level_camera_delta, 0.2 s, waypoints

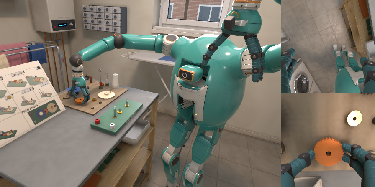R -333 505 960, 0 100 -1, 91 0 -41, 50, tips 0 -34 145, 12 34 146, -12 33 146. L 250 135 483, 0 100 0, -65 0 76, 126, tips 0 75 145, 12 -74 147, -12 -74 147. Base. Camera 540, 2 42 91, 100 -5 0

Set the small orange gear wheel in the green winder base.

R500500500500500500485t500517496i500485497m500487498 B500500500
